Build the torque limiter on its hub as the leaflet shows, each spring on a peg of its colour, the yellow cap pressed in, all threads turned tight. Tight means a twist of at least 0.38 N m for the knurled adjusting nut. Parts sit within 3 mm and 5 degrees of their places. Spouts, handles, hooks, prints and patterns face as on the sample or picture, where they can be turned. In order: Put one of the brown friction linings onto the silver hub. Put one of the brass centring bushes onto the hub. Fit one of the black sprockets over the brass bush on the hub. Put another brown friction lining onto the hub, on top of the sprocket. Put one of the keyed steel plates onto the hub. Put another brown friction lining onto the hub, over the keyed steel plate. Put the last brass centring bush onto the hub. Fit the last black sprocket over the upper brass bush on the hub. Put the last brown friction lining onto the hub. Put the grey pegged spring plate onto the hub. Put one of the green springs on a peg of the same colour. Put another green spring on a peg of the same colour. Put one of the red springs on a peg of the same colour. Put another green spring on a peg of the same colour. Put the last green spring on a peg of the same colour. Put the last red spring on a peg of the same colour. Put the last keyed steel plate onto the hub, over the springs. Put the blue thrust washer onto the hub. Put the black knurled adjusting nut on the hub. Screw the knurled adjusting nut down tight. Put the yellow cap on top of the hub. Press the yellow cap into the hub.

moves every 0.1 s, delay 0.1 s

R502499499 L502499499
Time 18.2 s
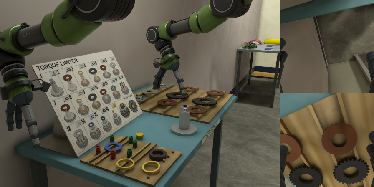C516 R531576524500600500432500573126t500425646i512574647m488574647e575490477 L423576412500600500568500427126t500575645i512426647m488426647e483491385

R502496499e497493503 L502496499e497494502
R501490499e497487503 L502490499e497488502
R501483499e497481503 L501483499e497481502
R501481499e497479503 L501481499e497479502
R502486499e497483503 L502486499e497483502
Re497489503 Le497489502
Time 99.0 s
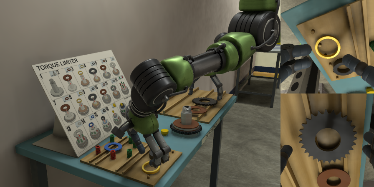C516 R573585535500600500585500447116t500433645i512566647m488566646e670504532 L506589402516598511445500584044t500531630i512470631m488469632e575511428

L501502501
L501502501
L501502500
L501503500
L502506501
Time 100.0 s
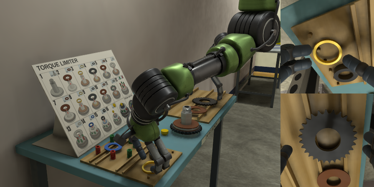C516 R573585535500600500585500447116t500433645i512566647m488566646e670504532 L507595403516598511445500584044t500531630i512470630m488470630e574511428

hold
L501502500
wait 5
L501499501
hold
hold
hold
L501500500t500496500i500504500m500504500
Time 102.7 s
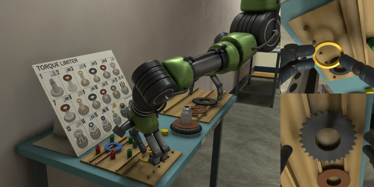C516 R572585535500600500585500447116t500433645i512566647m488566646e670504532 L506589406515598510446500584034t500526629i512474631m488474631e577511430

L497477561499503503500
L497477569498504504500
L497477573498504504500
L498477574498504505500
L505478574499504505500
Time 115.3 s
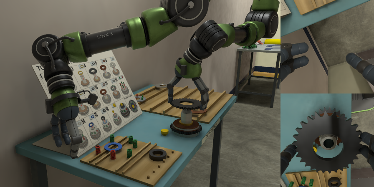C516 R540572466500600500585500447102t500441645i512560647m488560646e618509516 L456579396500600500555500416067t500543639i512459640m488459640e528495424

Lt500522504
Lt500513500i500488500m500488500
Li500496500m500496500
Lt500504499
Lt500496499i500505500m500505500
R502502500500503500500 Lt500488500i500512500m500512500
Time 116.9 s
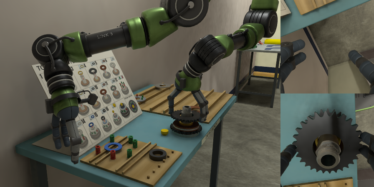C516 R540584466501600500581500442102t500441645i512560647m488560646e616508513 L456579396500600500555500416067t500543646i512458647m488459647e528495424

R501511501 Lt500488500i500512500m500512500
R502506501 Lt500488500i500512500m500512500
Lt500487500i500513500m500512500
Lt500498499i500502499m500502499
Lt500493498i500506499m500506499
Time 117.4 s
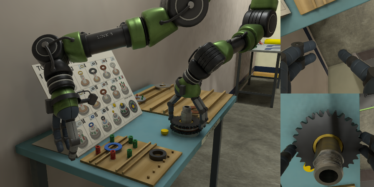C516 R540588466500600500581500442102t500441645i512560647m488560646e615508513 L456579396500600500555500416032t500525646i512476647m488476647e528495424

Lt500498500i500502500m500502500
R501499500 Lt500492498i500506499m500505499
Lt500489497i500508498m500508498
Lt500501500i500501500m500501500
R501499501t500515501i500487501m500487501 Lt500498500i500503500m500503500
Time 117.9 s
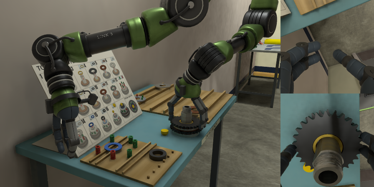C516 R540589466500600500581500442102t500441645i512560647m488560646e615508513 L456579396500600500555500416016t500516644i512482646m488482646e528495424

Rt500506501i500495501m500495501 Lt500504502i500498501m500498501
R501500501t500499500i500501500m500501500 Lt500496499i500503499m500503499
Rt500498500i500502500m500502500 Lt500502501i500499501m500499501
Rt500497500i500503500m500503500 Lt500502501
R502497500t500496500i500504500m500504500
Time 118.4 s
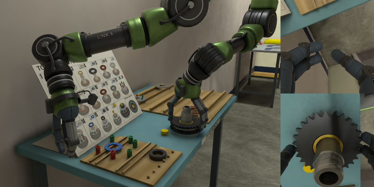C516 R540589466500600500581500442106t500438645i512562647m488562646e615508513 L456579396500600500555500416014t500516644i512484646m488484646e528495424

R502494500t500495500i500505500m500504500
R502487501i500502500
R502480502
R506477513500499500500
R511479528500498500500m500499500
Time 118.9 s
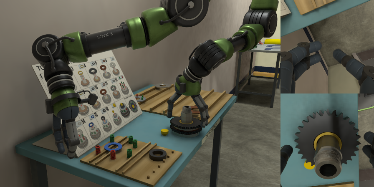C516 R540585466500600500581500442116t500433645i512566647m488566646e616508513 L456579396500600500555500416018t500518645i512483647m488483647e528495424

R518488546
R523497560500497500500
R527505568500497500500
R527509569500497501500
R525510563500497501500
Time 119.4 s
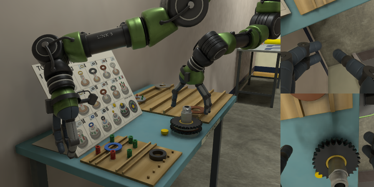C516 R547581484501600500583499444116t500433645i512566647m488565646e629511527 L456579397500600500555500416018t500518645i512483647m488483647e528495424

R522509555
R518507543500498500500
R514505533
R509503520
R505501511
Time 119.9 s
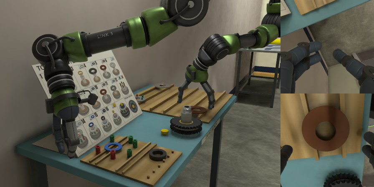C516 R556585505500600499585499447116t500433645i512566647m488565646e646510536 L456579396500600500555500416018t500518645i512483647m488483647e527495424

hold
hold
hold
R502504501t500506500i500494500m500494500
R503509502i500490500
R502514502t500506500i500495500m500494500
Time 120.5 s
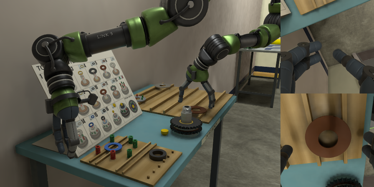C516 R557586508500600500585500447110t500436645i512563647m488563646e647510536 L456579396500600500555500416018t500518645i512483647m488483647e528495424

R502515501t500506500i500495500m500494500
R501514500t500503501i500499500m500497501
R501511500t500508501i500494500m500493501
R501507500501500501500t500503500i500499500m500497500
Rt500508501i500495501m500493501
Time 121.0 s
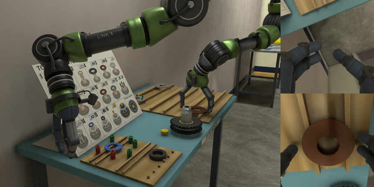C516 R557591508500600500585500447097t500443646i512557647m488556647e646510536 L456579396500600500555500416018t500518645i512483647m488483647e528495424

Rt500498500i500501500m500501500
hold
Rt500496499
hold
Rt500507500i500492500m500492500
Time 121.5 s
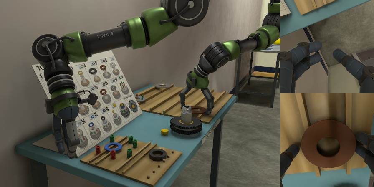C516 R557592508500600501585501447094t500444646i512555647m488554647e646510536 L456579396500600500555500416018t500518645i512483647m488483647e528495424

R501501500t500511500i500488500m500489500
Rt500511500m500489500
Rt500502500i500499500m500499500
Rt500508500i500497500m500495500
Rt500514500i500492500m500491500
Ri500491500m500490500
Rt500516499i500487500m500486500
hold
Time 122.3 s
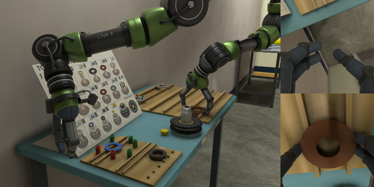C516 R557592508500600501585501447081t500451645i512549647m488549647e646510536 L456579396500600500555500416018t500518645i512483647m488483647e528495424

R502499501
R502495501499499500500
R501489501
R500480498500497500500
R498471493500496500500
R495466482500494500500
R489466467500493500500
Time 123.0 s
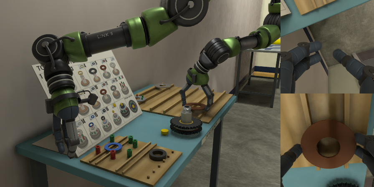C516 R557586507500600500587500450081t500451645i512549647m488549647e647510537 L456579396500600500555500416018t500518645i512483647m488483647e528495424

R483468452500492500500
R478472440500491500500
R476475434500490500500
R476478434500490500500
R479482439500491500500
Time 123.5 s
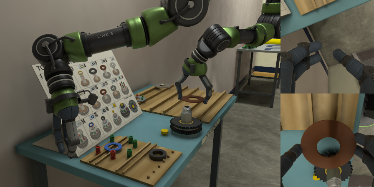C516 R549575489499600500592501460081t500451645i512549647m488549647e636511532 L456579396500600500555500416018t500518645i512483647m488483647e527495424

R482487447499493500500
R486495459499494500500
R491504471499495500500
R495508483
R499506492500498500500
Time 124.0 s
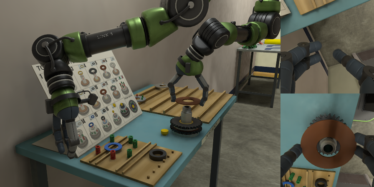C516 R541571467500600500595500470081t500451645i512549647m488549647e622510519 L456579396500600500555500416018t500518645i512483647m488483647e528495424

R500502498
hold
hold
R501503501
R500507501
R500511501
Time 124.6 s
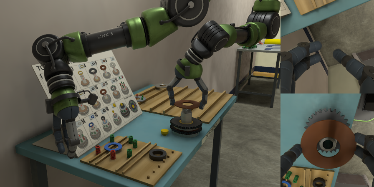C516 R540573466500600501596500471081t500451645i512549647m488549647e621510519 L456579396500600500555500416018t500518645i512483647m488483647e528495424

R501513501
R502513501
R502510501
R501506500
R501502500
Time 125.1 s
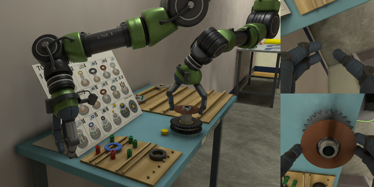C516 R540578467500600501596500471081t500451645i512549647m488549647e621510518 L456579396500600500555500416018t500518645i512483647m488483647e528495424

hold
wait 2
R501501501
R502502501
R502503501
R502503500
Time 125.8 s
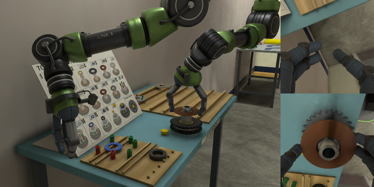C516 R540579466500600500596500471081t500451645i512549647m488549647e621510518 L456579396500600500555500416018t500518645i512483647m488483647e528495424

R501505500
R501505500
R501506500
R501506501
R501507501
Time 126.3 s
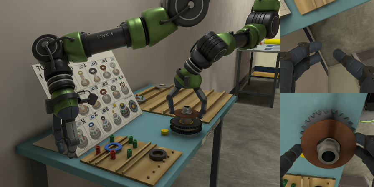C516 R540581466500600500596500471081t500451645i512549647m488549647e621510518 L456579396500600500555500416018t500518645i512483647m488483647e528495424

R501506500
R501506500
R501506500
R502507501
R501506500
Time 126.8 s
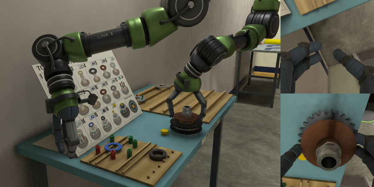C516 R540584466500600501596500471081t500451645i512549647m488549647e620510518 L456579396500600500555500416018t500518645i512483647m488483647e528495424

R501504500
R501502500
hold
hold
R502501501t500507500i500494500m500493500
R502502501t500501500i500500501m500500501
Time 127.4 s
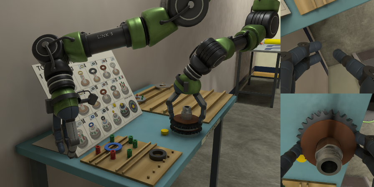C516 R540585466500600500596500471081t500451645i512549647m488549647e620510517 L456579396500600500555500416018t500518645i512483647m488483647e528495424

Rt500499500i500502500m500502500
R502501501t500498500i500503500m500503500
R502499501t500497500i500504500m500504500
R502495501t500494500i500506500m500506500
R502488501i500506500m500506500
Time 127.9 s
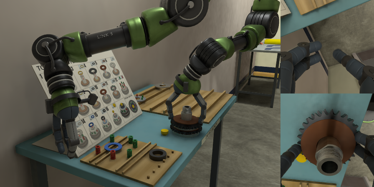C516 R540585466500600500596500471087t500448645i512552647m488553647e620510517 L456579396500600500555500416018t500518645i512483647m488483647e528495424

R501480503i500503500m500502500
R496476513t500499500
R491477527i500499500
R484485544
R480495557
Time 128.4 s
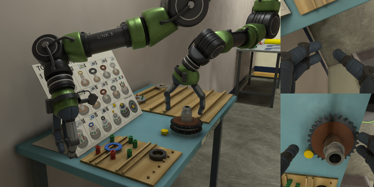C516 R538578471500600500596500471095t500444645i512556647m488556647e621510520 L456579396500600500555500416018t500518645i512483647m488483647e528495424

R475502566
R474506571500500500500
R473507573
R473508574
R473509573
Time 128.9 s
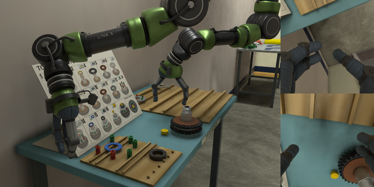C516 R527579502501600500596499471095t500444645i512555647m488556647e624511526 L456579396500600500555500416018t500518645i512483647m488483647e528495424

R471508573
R467508570
R461508567
R456507559
R454506551
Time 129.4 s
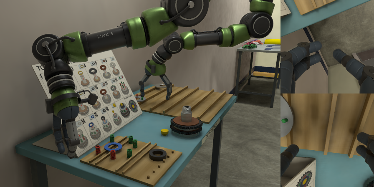C516 R515583528501600500596499471095t500444645i512555647m488556647e618510528 L456579396500600500555500416018t500518645i512483647m488483647e528495424

R456505541
R461504533
R469503525
R477501518
R487500511
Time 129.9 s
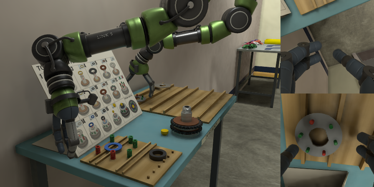C516 R498585544500600500596499471095t500444645i512555647m488556647e599505532 L456579396500600500555500416018t500518645i512483647m488483647e528495424

hold
hold
hold
hold
R501504500
R502509501499501500500
